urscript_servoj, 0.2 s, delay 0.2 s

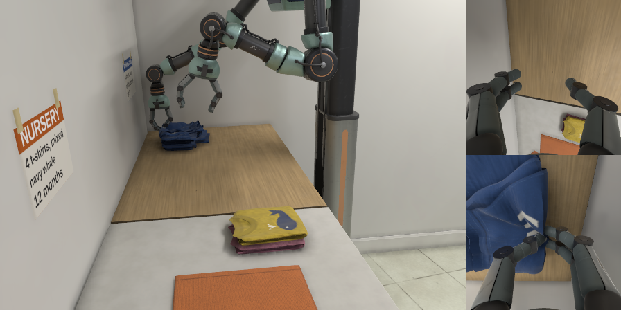R joints 35 2 34 2 -70 -3, 559 -258 68, -2 0 -100, 100 3 -2, 0, tips 0 -5 142, 12 8 145, -12 8 145. L joints -11 6 128 13 -102 5, 397 220 264, 26 -14 -96, -97 1 -26, 71, tips 0 45 146, 12 -43 146, -12 -44 147. Torso joints 941. Base. Camera 383 1406 518, -7 -94 -33, -100 9 -4
servoj([0.6089, 0.0338, 0.5940, 0.0282, -1.2216, -0.0598]) # right
rq_move(255) # right
set_thumb([0.000, -0.005, 0.142]) # right
set_index([0.012, 0.008, 0.145]) # right
set_middle([-0.012, 0.008, 0.145]) # right
servoj([-0.1839, 0.0979, 2.2336, 0.2326, -1.7723, 0.0830]) # left
rq_move(111) # left
set_thumb([0.000, 0.045, 0.146]) # left
set_index([0.012, -0.043, 0.146]) # left
set_middle([-0.012, -0.044, 0.147]) # left
set_torso([0.941])
set_base([0.000, 0.000, 0.0000])

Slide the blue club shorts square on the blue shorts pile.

servoj([0.5800, 0.0349, 0.6433, 0.0298, -1.2414, -0.0597]) # right
rq_move(209) # right
set_thumb([0.000, -0.020, 0.146]) # right
set_index([0.012, 0.018, 0.147]) # right
set_middle([-0.012, 0.018, 0.147]) # right
rq_move(110) # left
set_index([0.012, -0.044, 0.146]) # left
